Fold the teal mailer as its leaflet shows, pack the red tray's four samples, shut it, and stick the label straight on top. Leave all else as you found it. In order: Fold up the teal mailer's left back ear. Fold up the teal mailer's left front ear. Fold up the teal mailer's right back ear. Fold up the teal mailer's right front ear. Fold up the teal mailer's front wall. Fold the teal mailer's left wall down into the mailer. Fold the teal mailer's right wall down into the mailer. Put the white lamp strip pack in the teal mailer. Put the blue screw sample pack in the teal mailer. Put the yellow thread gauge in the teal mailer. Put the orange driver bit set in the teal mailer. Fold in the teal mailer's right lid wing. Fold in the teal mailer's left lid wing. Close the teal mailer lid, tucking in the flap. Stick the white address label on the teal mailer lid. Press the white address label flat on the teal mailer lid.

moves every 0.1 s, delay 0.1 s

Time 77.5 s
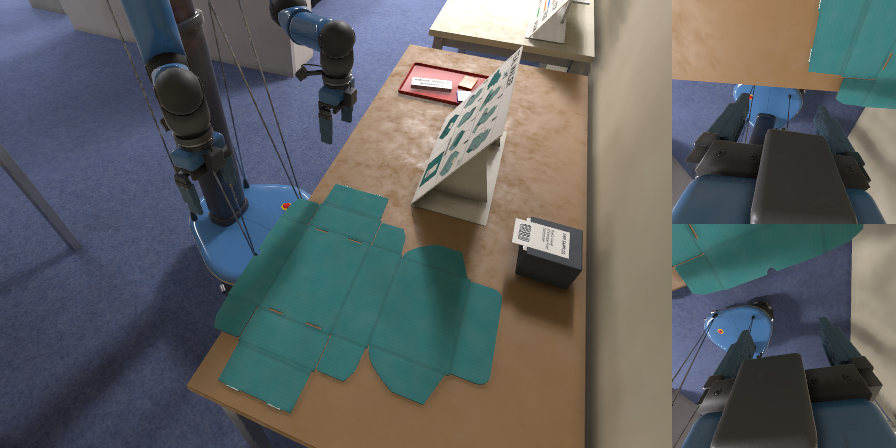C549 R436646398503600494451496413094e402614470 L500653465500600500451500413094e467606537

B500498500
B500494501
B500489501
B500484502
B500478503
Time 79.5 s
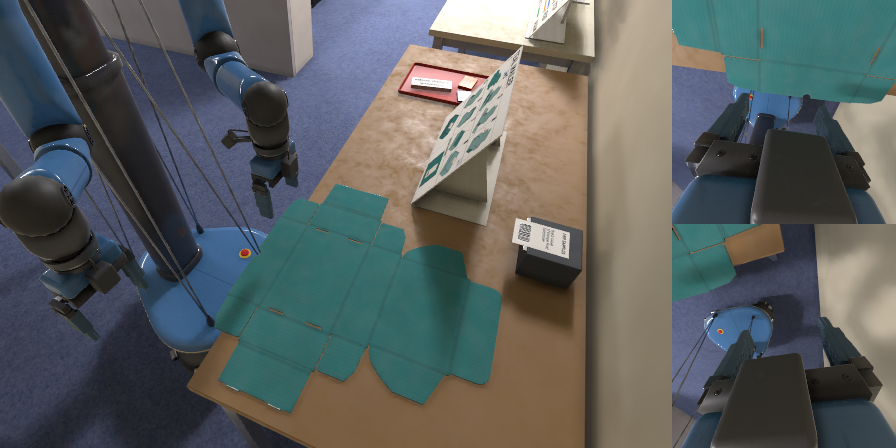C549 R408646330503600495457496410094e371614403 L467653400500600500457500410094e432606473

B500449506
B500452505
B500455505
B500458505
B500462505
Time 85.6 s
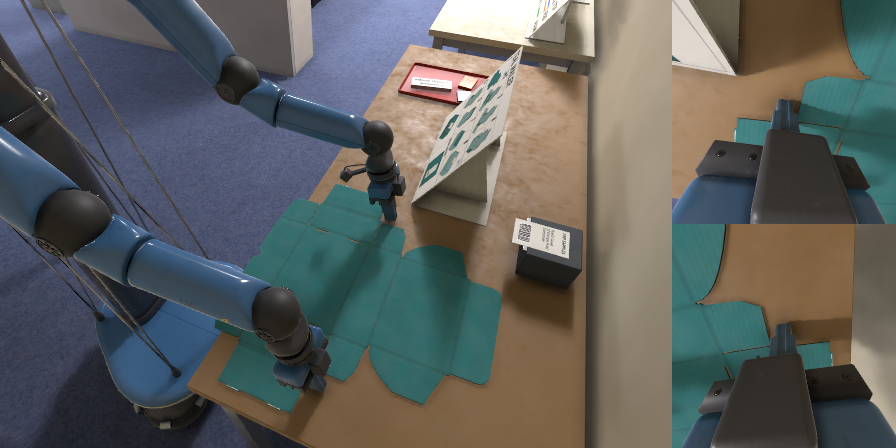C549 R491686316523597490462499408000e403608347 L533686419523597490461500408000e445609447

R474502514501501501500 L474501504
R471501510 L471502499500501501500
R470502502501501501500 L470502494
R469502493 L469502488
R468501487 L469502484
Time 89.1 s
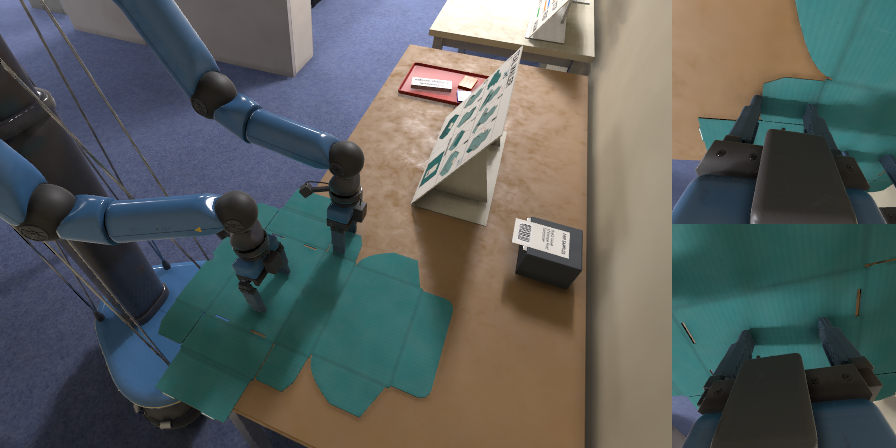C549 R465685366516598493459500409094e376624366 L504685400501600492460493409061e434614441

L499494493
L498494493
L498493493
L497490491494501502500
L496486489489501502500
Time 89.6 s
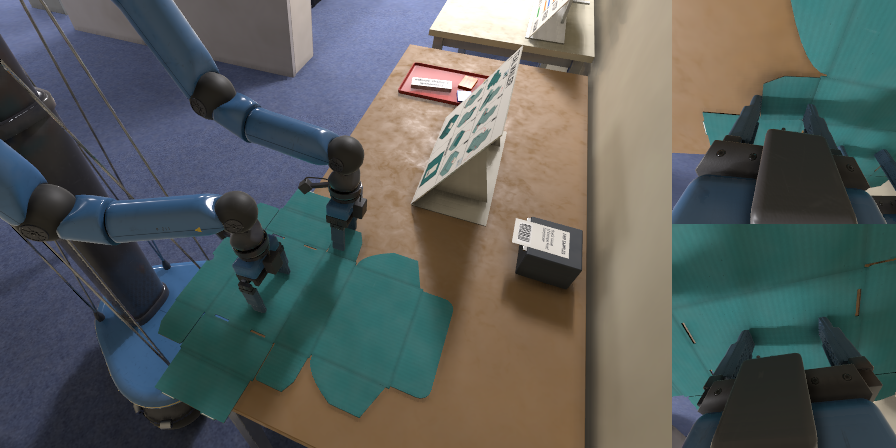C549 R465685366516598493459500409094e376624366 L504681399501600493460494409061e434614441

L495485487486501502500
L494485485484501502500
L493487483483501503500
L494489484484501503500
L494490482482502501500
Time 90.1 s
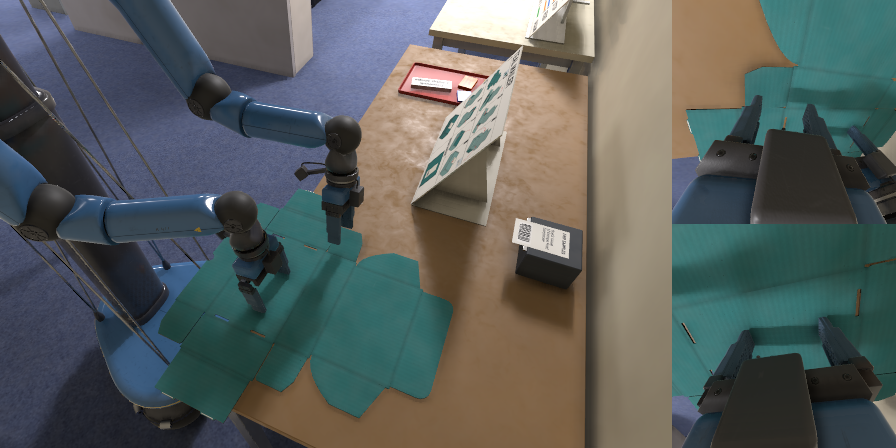C549 R465685366516598493459500409094e376624366 L501672393498594467458469415060e430618446

L491495478480503499500
L489498475481503500500
L489500474484503502500
L490505475486503503500
L491511477488503504500
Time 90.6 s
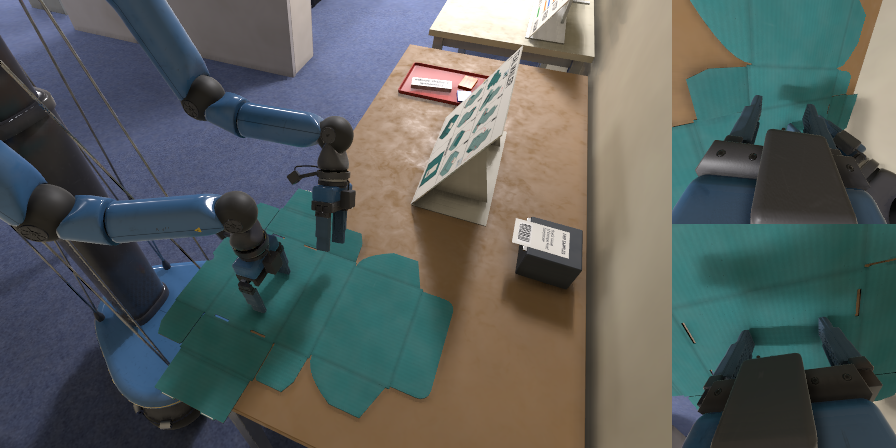C549 R465685366516598493459500409094e376624366 L495669381494579439455443431060e426620449

L493518480493502503500
L495520484497501502500
L497513491
L500505498499500500500
L501502500
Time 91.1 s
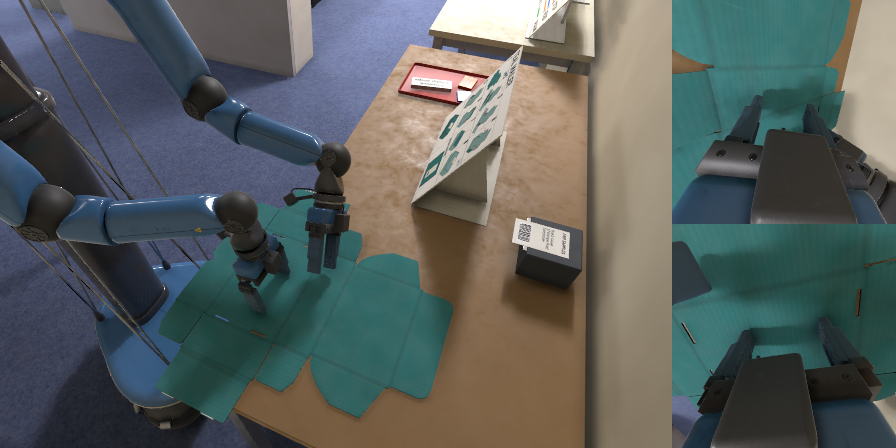C549 R465685366516598493459500409094e376624366 L491677372490572432455435438060e427619447

hold
hold
hold
L503501500
L504502499
hold
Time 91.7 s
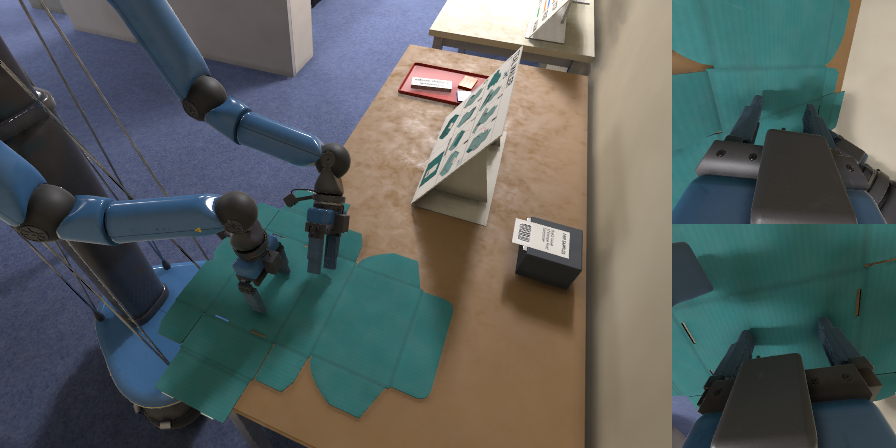C549 R465685366516598493459500409094e376624366 L492677373490572431455435439060e427619447

hold
L501501500
hold
L507499511507499500500
L517495533519497499500
L524494547527496498500
L524498547529495498500
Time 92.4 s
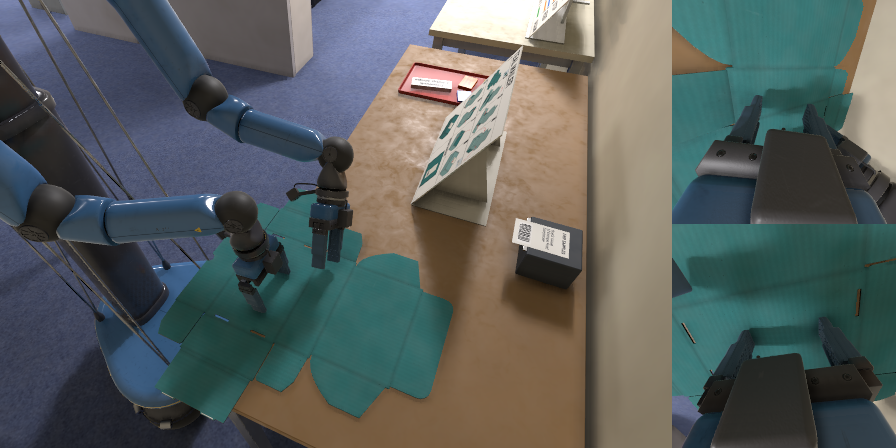C549 R465685366516598493459500409094e376624366 L495676379492580441456444430060e428619447

L521504538526496498500
L515512527521498498500
L511518519518499498500
L508520515516499498500
L507517511512499498500
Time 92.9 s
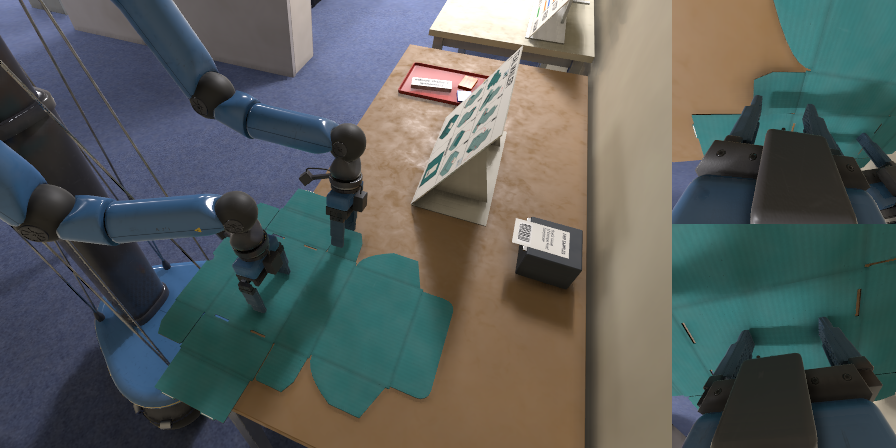C549 R465685366516598493459500409094e376624366 L504679398498598481459482411060e434615444

L504513505
L502510501
L502508500
L502506500
hold
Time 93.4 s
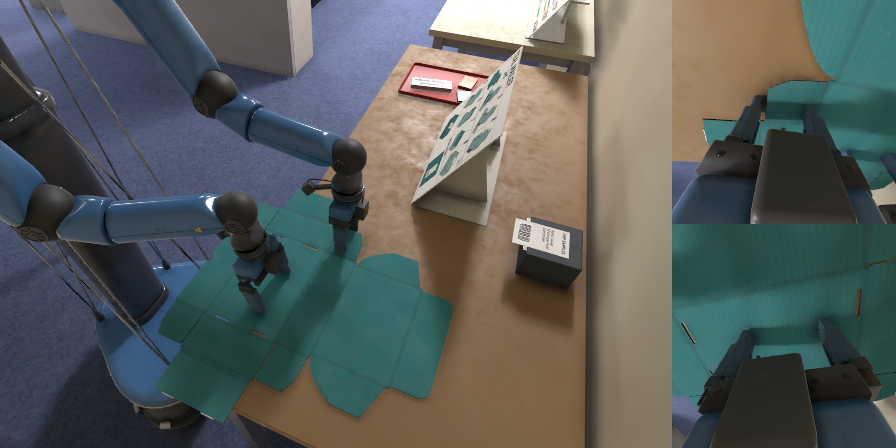C549 R465685366516598493459500409094e376624366 L505686401500600491460492409060e435614442

L500503497
L498503493
L497502490
L498501492
L499500494
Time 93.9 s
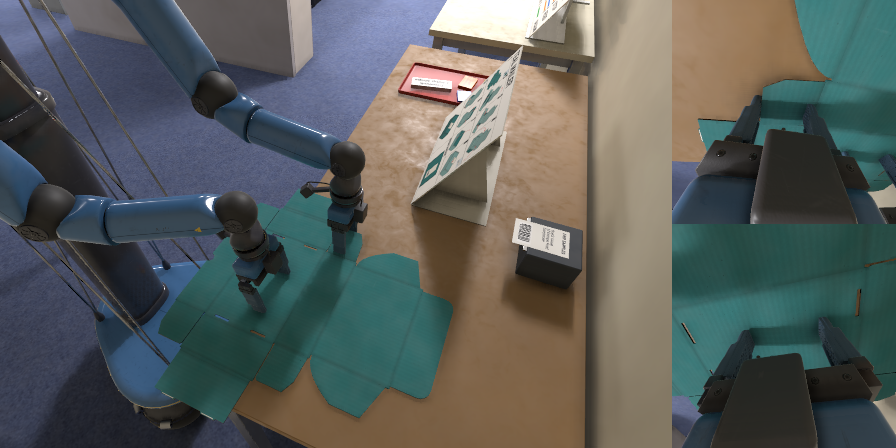C549 R465685366516598493459500409094e376624366 L505686400501600492460493409061e435613441

L499498495
L499497494
L499496494
L499495494
L499494494
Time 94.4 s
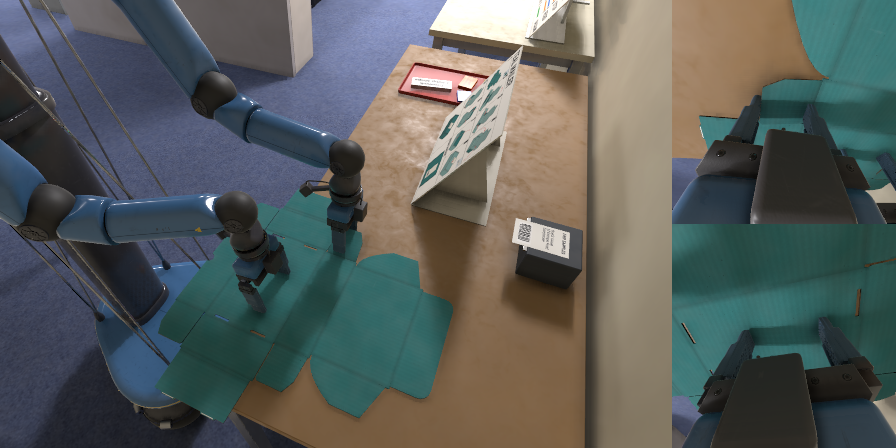C549 R465685366516598493459500409094e376624366 L504683399501600492460493409061e435614441

L499492493497500501500
L498489492493501501500
L497486491488501501500
L496485489485501502500
L496485488485502503500
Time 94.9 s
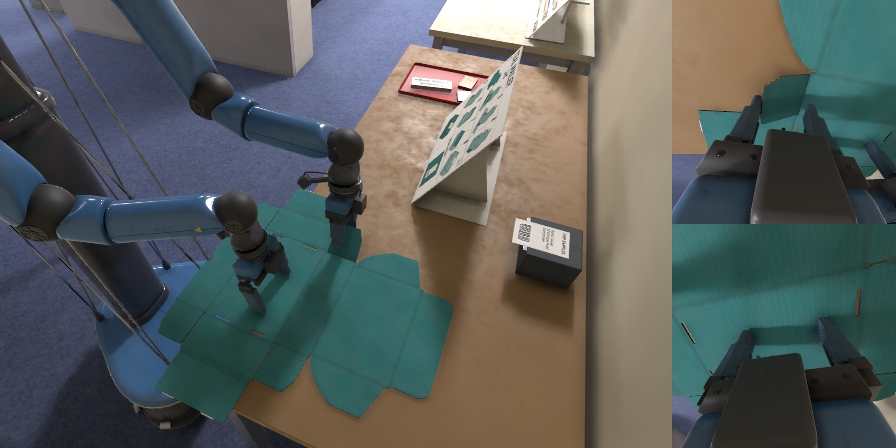C549 R465685366516598493459500409094e376624366 L503677397500599483459485410060e433615443

L496485487485502503500
L495487485484502501500
L492492480482502499500
L490497476481503499500
L489500474482503501500
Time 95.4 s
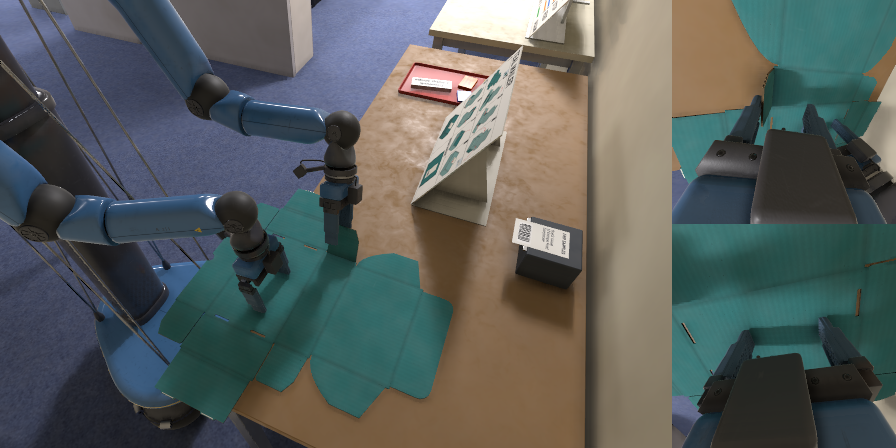C549 R465685366516598493459500409094e376624366 L500670389498589455457458420060e428619448

L489504474485503503500
L490508476487503504500
L492513478490503504500
L493519481494502503500
L496519487
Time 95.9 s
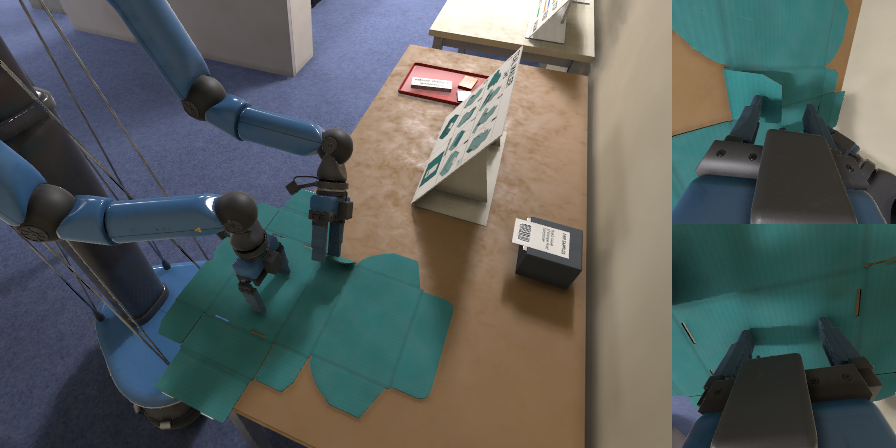C549 R465685366516598493459500409094e376624366 L493672376491574433455437437060e427619448

L498511494
hold
hold
hold
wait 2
L501502500
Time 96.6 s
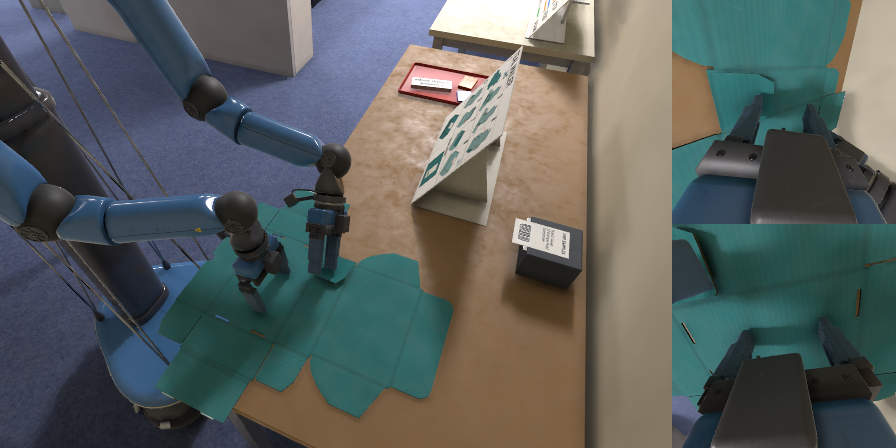C549 R465685366516598493459500409094e376624366 L492677372490572432455435438060e428619447

hold
hold
L506489512505499498500
L509478525510497496500
L504482535513496496500
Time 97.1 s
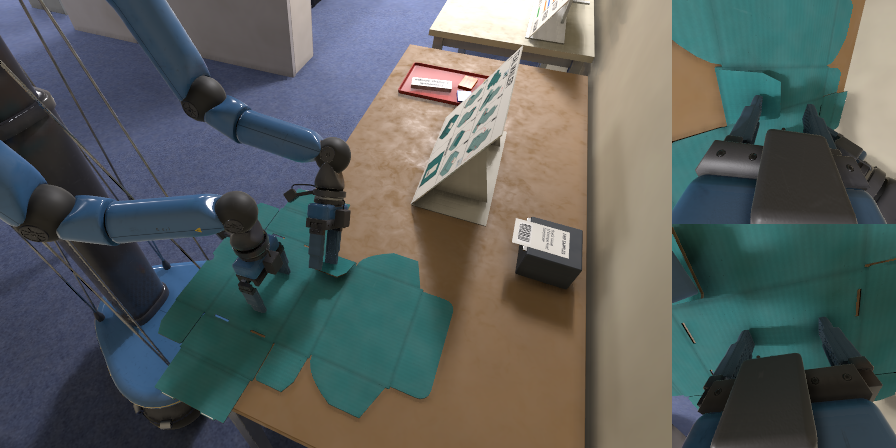C549 R465685366516598493459500409094e376624366 L493672378494577437454442433060e425620448

L494491542516496497500
L478494544516497500500
L463497543515498504500
L457507542513499504500
L457516542511499503500
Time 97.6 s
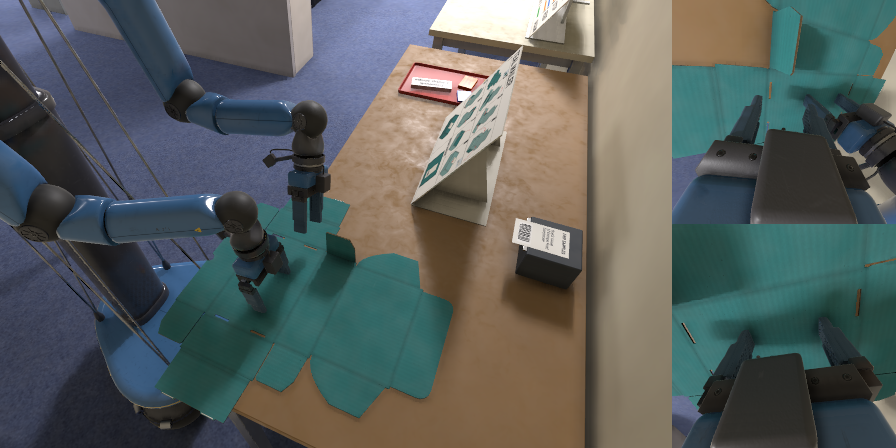C549 R465685366516598493459500409094e376624366 L478670401496592460458462418060e409626456

L457521543509499502500
L458523542509500502500
L460524539509500502500
L465523534508500501500
L478523519
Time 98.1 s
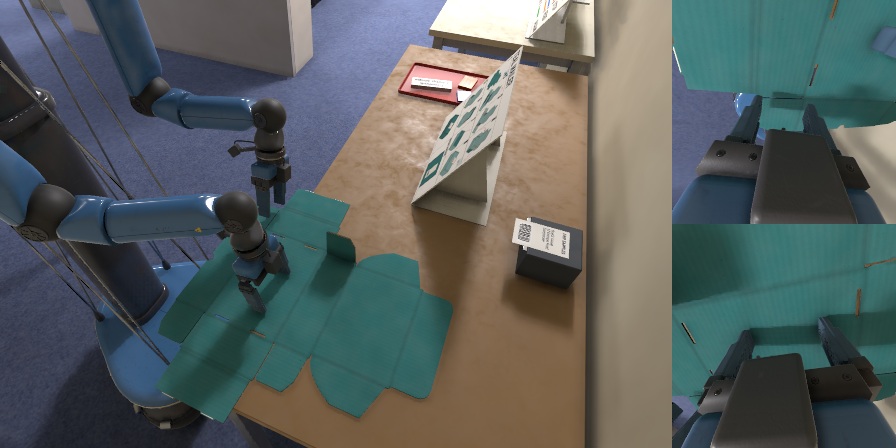C549 R465685366516598493459500409094e376624366 L456681423494597475460475412060e385627466

L492522502502500501500
L498514492
L498505490
L499498493
L499494495
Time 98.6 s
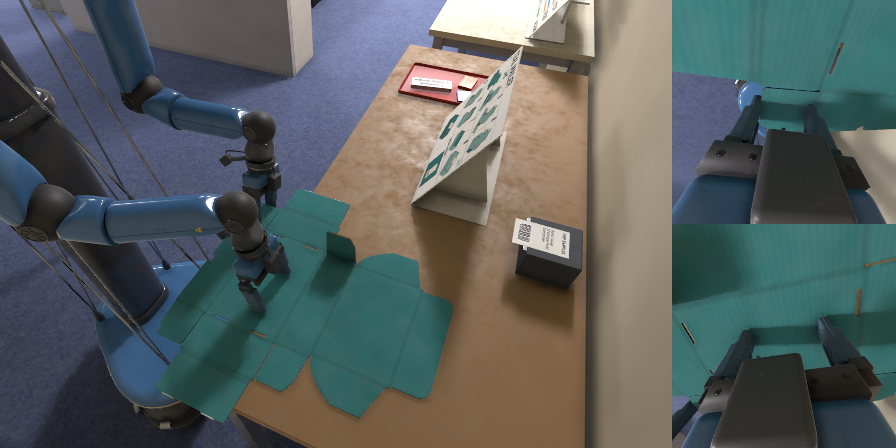C549 R465685366516598493459500409094e376624366 L452687423494597477460477411061e383627467

L499492495
L499491495
L499489494
L499487493
L498484491499500498500
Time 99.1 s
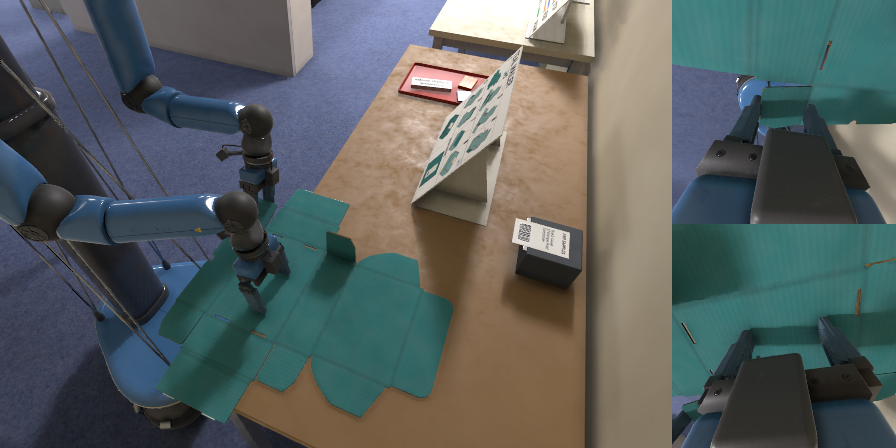C549 R465685366516598493460500409094e376624366 L452682422494597478460477411061e383627468

L497482489499500497500
L496482487494501500500
L495483485487502503500
L493487482483502504500
R499511500 L490491479482502504500
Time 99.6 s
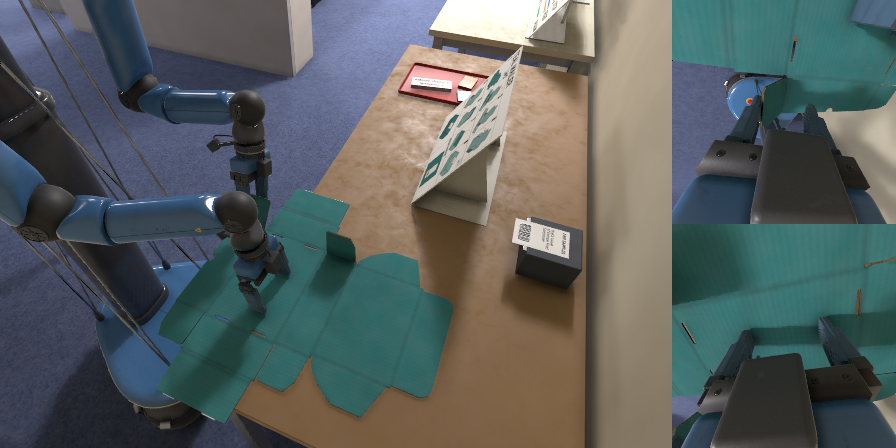C549 R465685366516598493460500409094e376624366 L449672415494594466459467415060e382627469

L488494475482502504500
L487499473483502504500
L488504472484502505500
L490509474487502506500
L492517478492501504500
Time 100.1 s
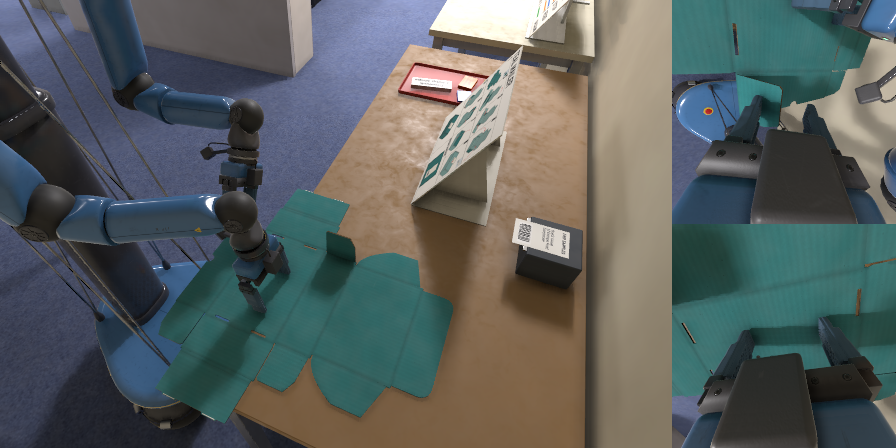C549 R465685366516598493460500409094e376624366 L441672400484577438461437433060e378627470

L494522482495501502500
L497515490
hold
hold
L501501500
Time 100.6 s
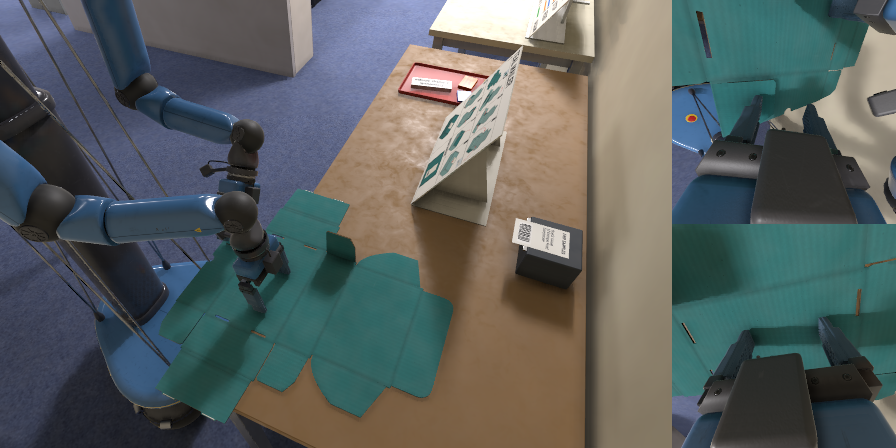C549 R465685366516598493460500409094e376624366 L439677395483574435461434436060e379627470

hold
R499506499 L503494506503499499500
R499496497 L507482517507498497500
R500488483501500501466 L513479526512498495534
R503484462503499501500 L516487529515498494500
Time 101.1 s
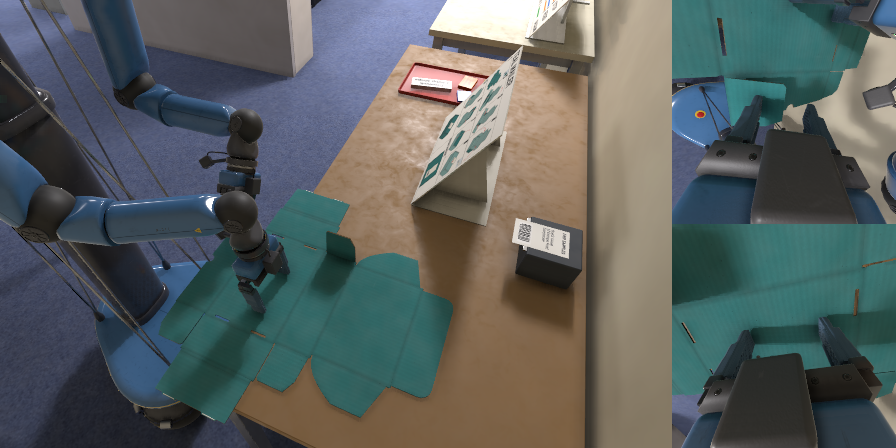C549 R465684365516599493460500408094e376624366 L442673401486579440460440430060e378627471

R505487448505499502500 L528495517516498493500
R506491441505500503500 L546500496516498492500
R506497439505500504500 L552507476517497491500
R508503439504500504500 L543514461519496490500
R508507449503500503500 L530519451521496490500
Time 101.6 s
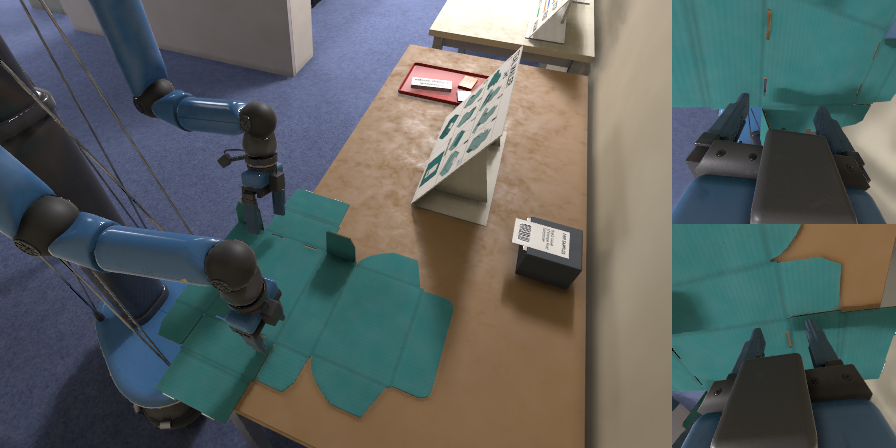C549 R467679335510599503460507408060e383621356 L462672400502594467458470414094e392628464

R507511466502500503500 L521521445521496489500
R504512482501500502500 L511519451516497491500
R501509493500500501500 L502515465507499495500
R500506500 L497512481
R500505502 L497510493
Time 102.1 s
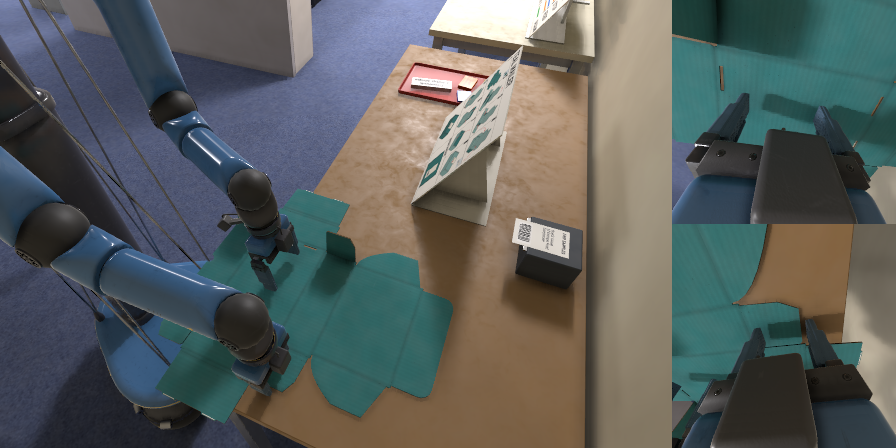C549 R470685321506600506460508409060e393615347 L469682376516598494460501408094e409624443

R500504502 L499509499
L500508500
R501501503 L500508500
R503501506 L500511500
R504501507 L500513500
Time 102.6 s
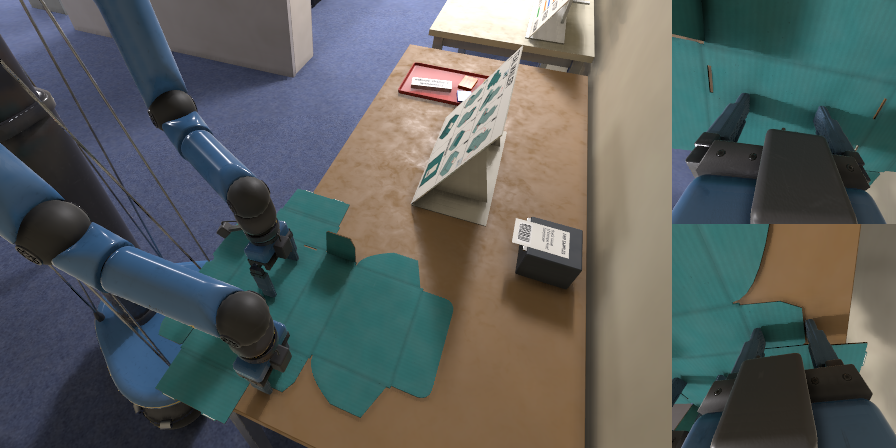C549 R470686322506600505460508409060e393614348 L469685375516598493460500408094e410623441

R504500505
R504499505
R504498505
R504497505
R504495505
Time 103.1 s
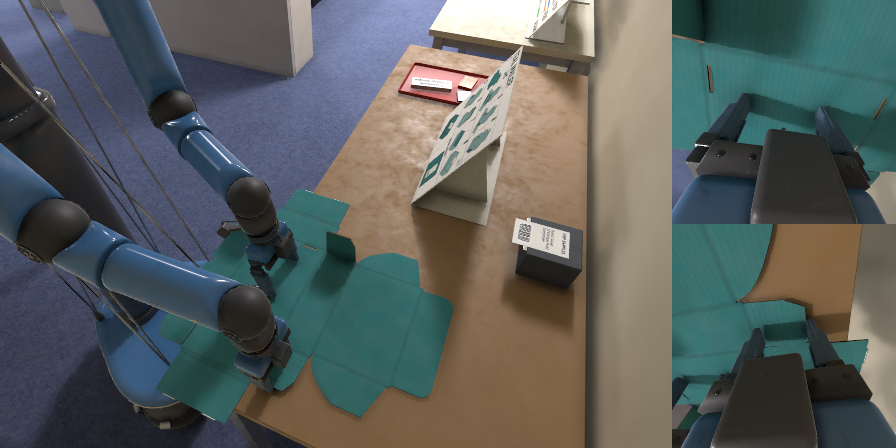C549 R470685323506600504460506409061e393614348 L469685375516598493460500408094e410623441

R504494505
R504494506
R505492507504500498500
R505489508507499495500
R506486510510499492500
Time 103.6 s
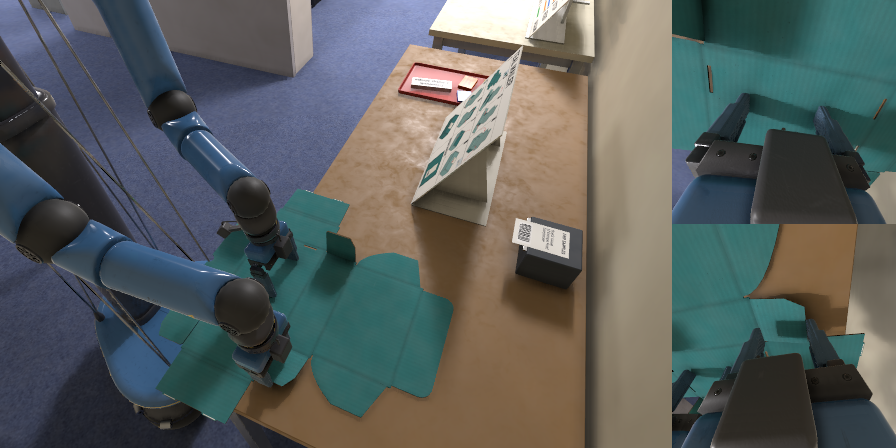C549 R471680324508600506460508409062e393615348 L469685375516598493460500408094e410623441

R507485513512499490500
R508486515513499490500
R508487517514499490500
R510492521515498489500
R512499526515497486500
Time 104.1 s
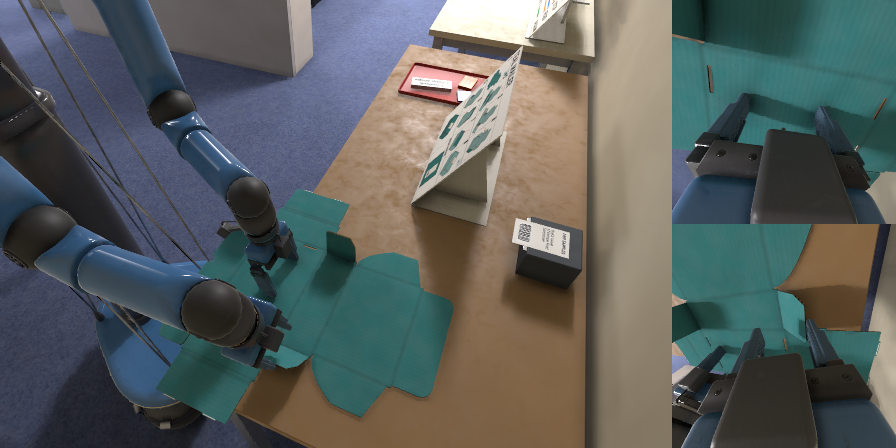C549 R473668329526593526467534412061e386618347 L469685375517598493460500408094e410623441

R514506532515497484500
R516513536516496486500
R516523536517496490500
R516533533517496493500
R516532527514497495500
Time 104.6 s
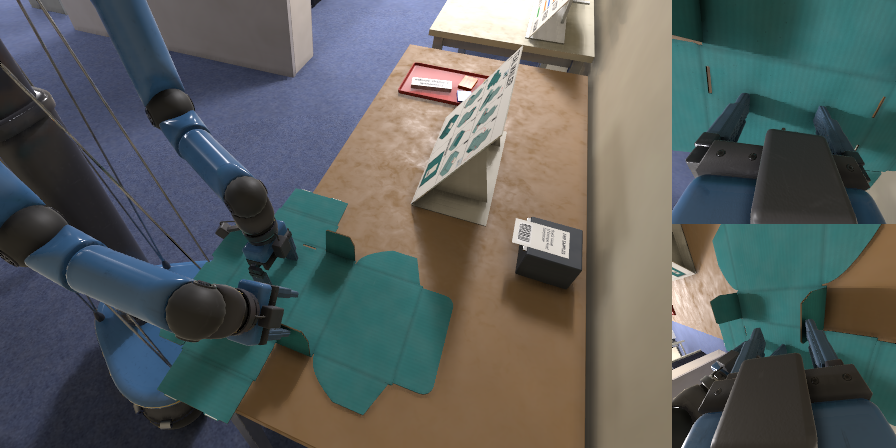C549 R479670346541577548482559421060e383620350 L469685375517598493460500408094e410623441

R512521518507498496500
R506517512503499497500
hold
R502503501501500500500
hold
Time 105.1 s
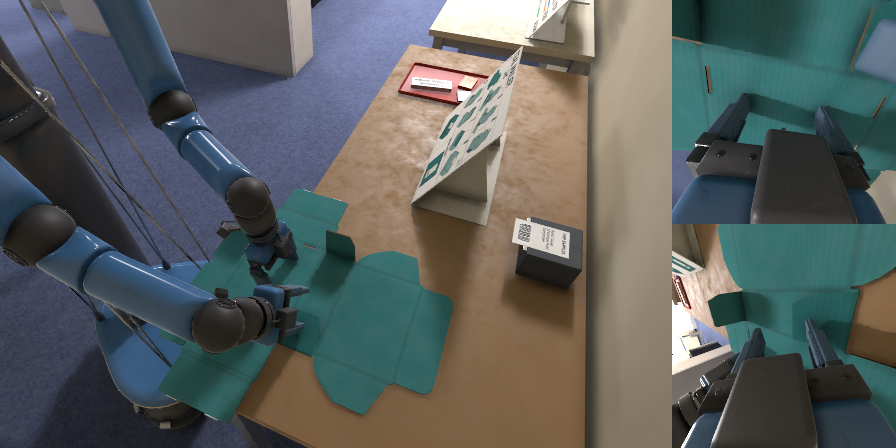C549 R482677351544572554485565425060e385619350 L469685375516598493460500408094e410623441

R502502499
hold
hold
R503503498
R503504497
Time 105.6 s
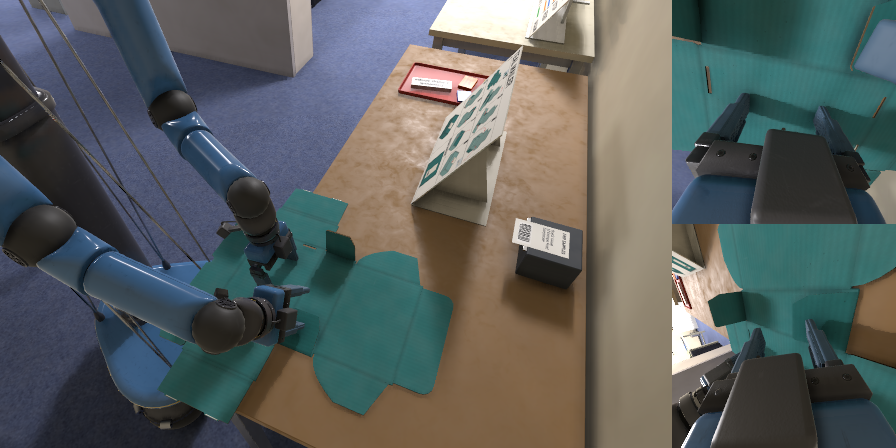C549 R482677351543572554485565425060e385619350 L469685375516598493460500408094e410623441

R503503497
hold
hold
R496489488495501503500
R489478477490501505500
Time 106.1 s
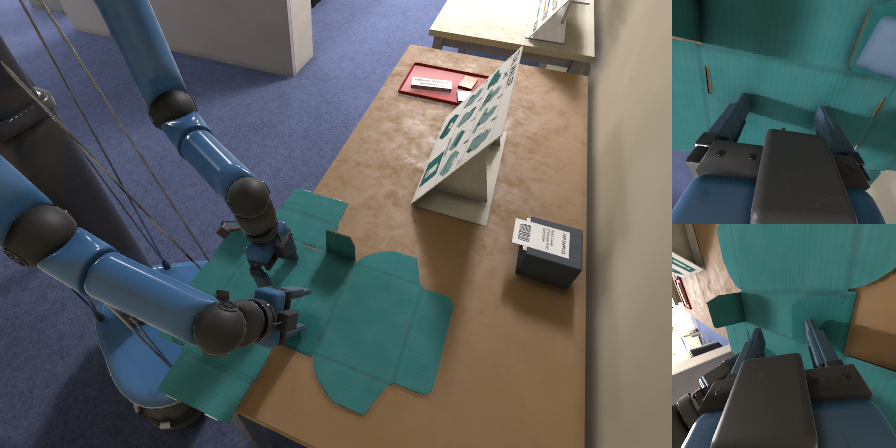C549 R482677350543573553485564425060e385619349 L469685375516598493460500408094e410623441

R478482473487502507500
R466491476487503509500
R453496486489503512500
R444499497492502514500
R440508502494501512500
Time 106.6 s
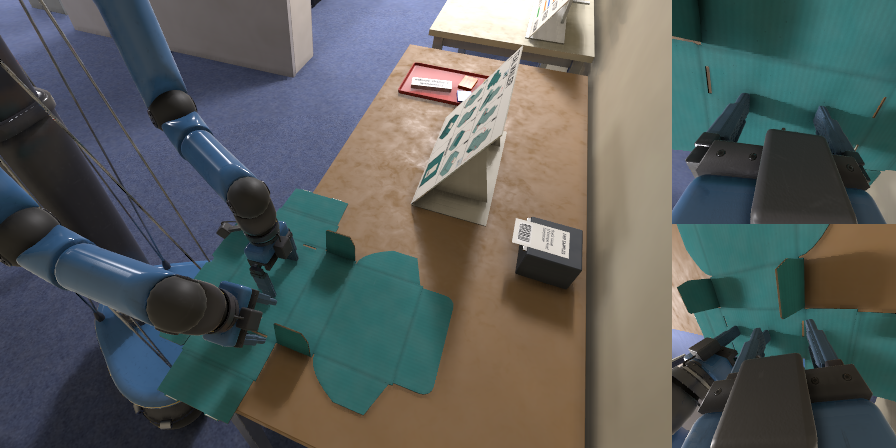C549 R459668340530590532471541413060e371625355 L469685375516598493460500408094e410623441

R439517502495501510500
R439522502496501509500
R441523501495500508500
R443524501495500507500
R451524502496500507500
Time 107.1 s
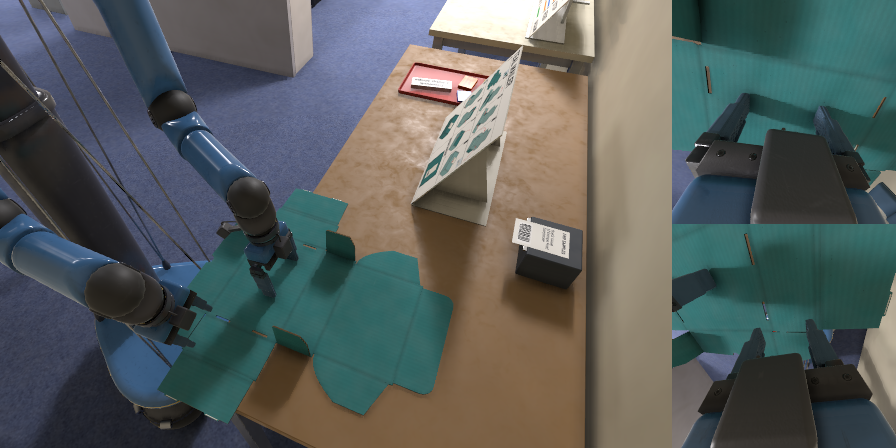C549 R429677341517596524465529411060e352628363 L469685375516598493460500408094e410623441

R472524503
R494522504499500502500
R504515507
R506505509
R504498506
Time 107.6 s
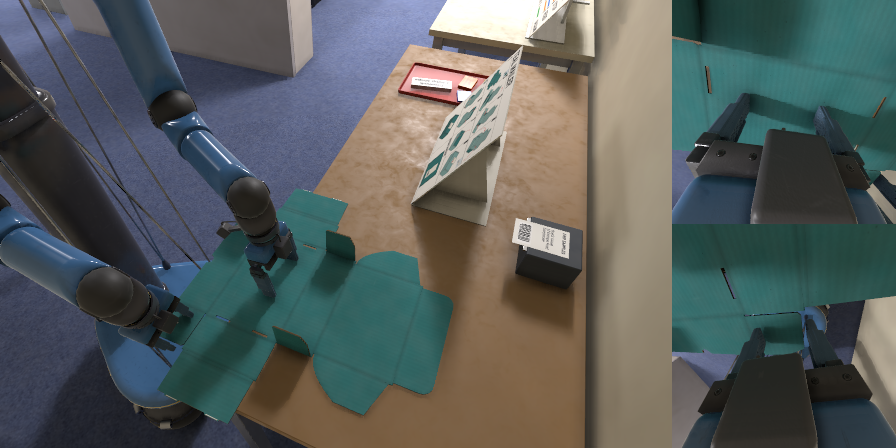C549 R419687344513597521464524410060e342627369 L469685375516598493460500408094e410623441

R502495502
R502493502
R503491503
R503489504
R504488504
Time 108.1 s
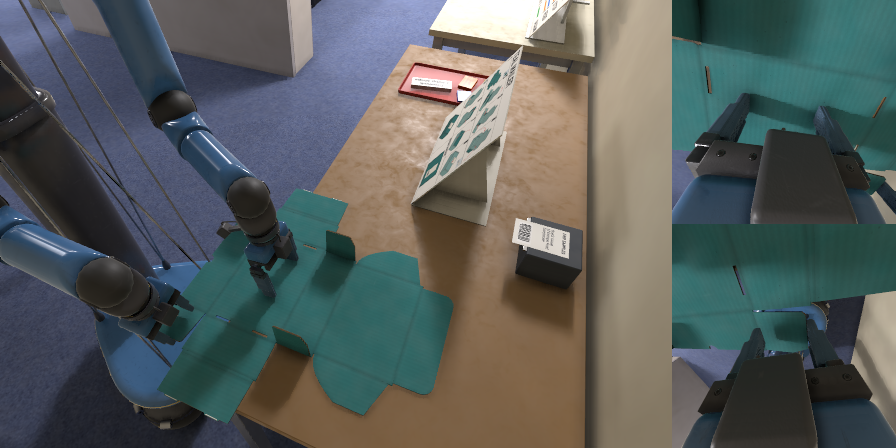C549 R419683345512597520463523410061e341627369 L469685375516598493460500408094e410623441

R505485506499500499500
R506482509498500498500
R506481511504499495500
R507483513511499493500
R508487517514499491500
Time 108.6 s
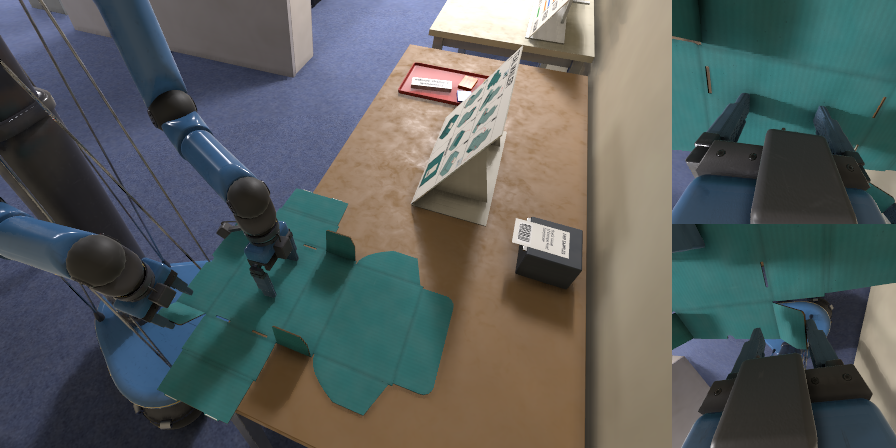C549 R422673351519595525466530411060e339627370 L469685375516598493460500408094e410623441

R509491521515498490500
R511495525516498490500
R512499528516498491500
R512505528514498492500
R512510526512498494500
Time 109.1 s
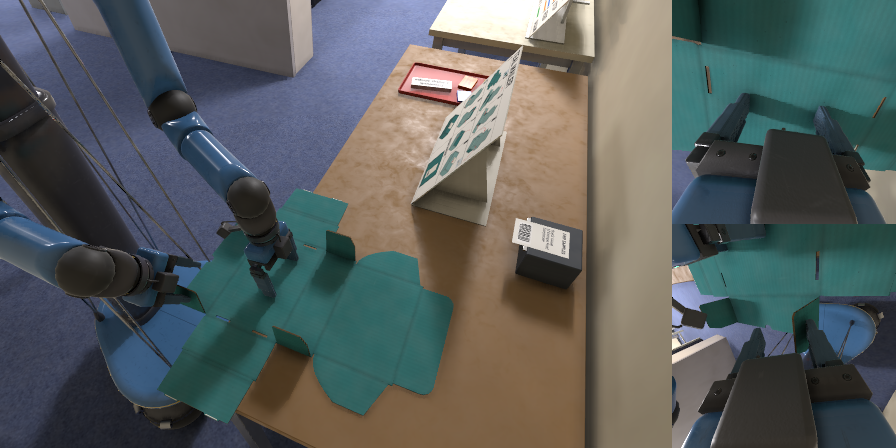C549 R426670363532581548475557421060e337627371 L469685375516598493460500408094e410623441

R511517522509498496500
R509522516505499498500
R505515508
R502505502
hold
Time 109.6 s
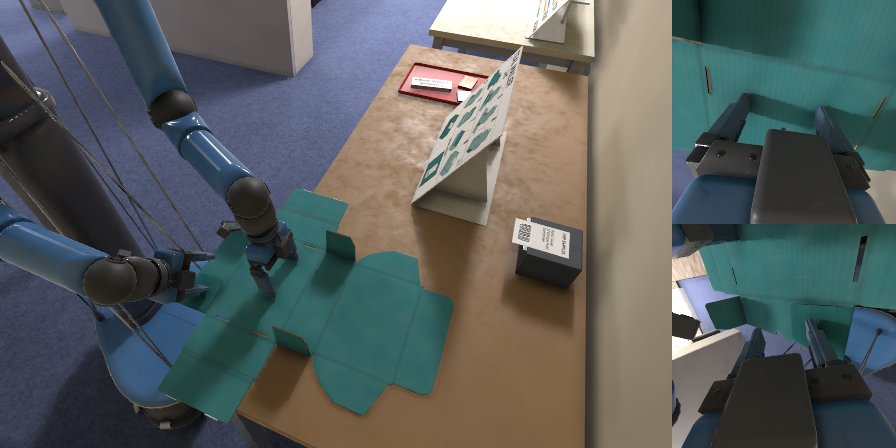C549 R430677373535574557480566427060e336627370 L469685375516598493460500408094e410623441

hold
R496489488496501502500
R491478477491501504534 L500511501
R490481469486500506500 L497501502500500500500
R496491465483497506500 L493491503501501500500
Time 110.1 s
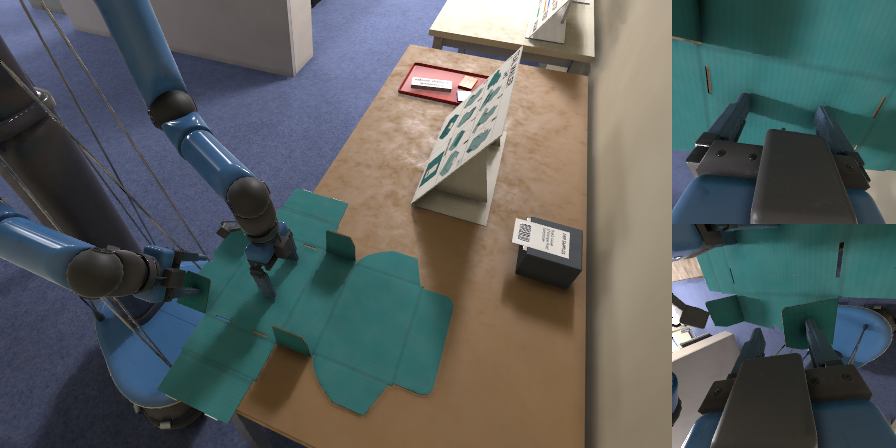C549 R426671364532582547477555420065e336627371 L468685375516599493460500408094e410623442

R519495464482488503500 L486484506502514497500
R540496467482480501500 L479485509504529494500
R543499476483474501500 L474489511506535494500
R535503486485470500500 L474491511507536494500
R528506492486467499500 L474493510507536493500
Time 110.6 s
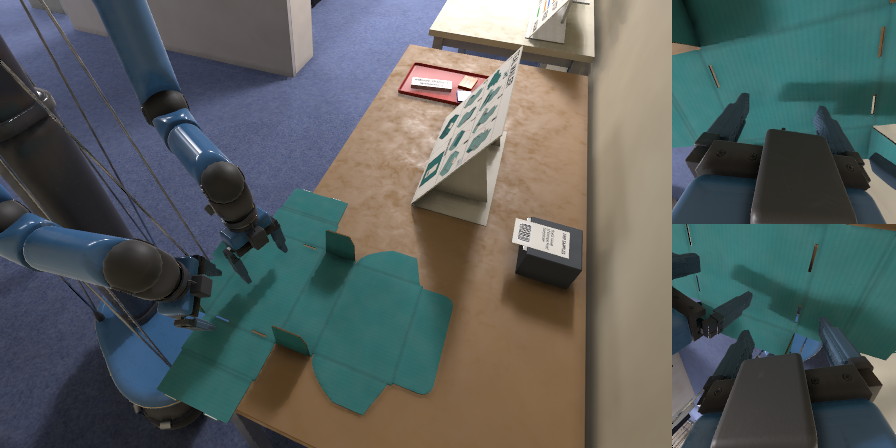C549 R442670350515595528512526404094e359627361 L457678380521597492422512439094e400626451

R523508496487466500500 L473494508506536493500
R521509498488466500500 L470496505504535493500
R521509499489466499500 L468500501502535492500
R520510498489466499500 L467505497499535492500
R520510498489466499500 L466508493497535492500
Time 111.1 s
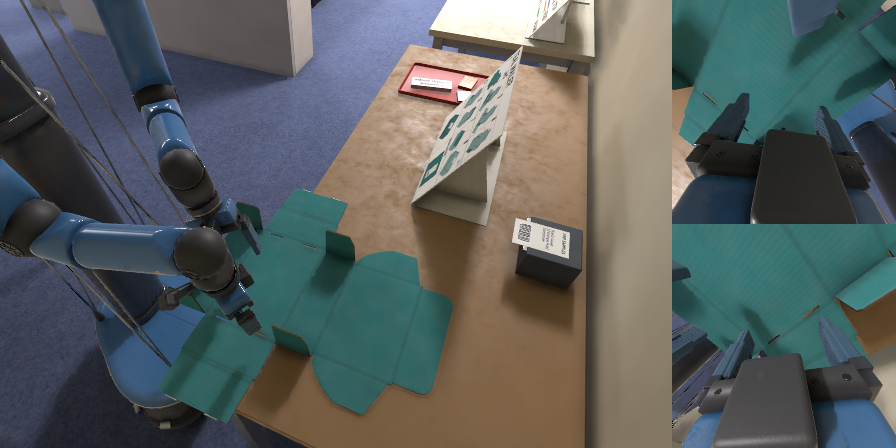C549 R454675348503599511570506429094e375624359 L440677381528594481404529502094e391628465

R521512497491472500500 L469511491497531493500
R520514494493479500500 L476513490497526494500
R518515493496485500500 L491517490498515497500
R516516493498489500500 L503519491
R510513495499494500500 L505513494
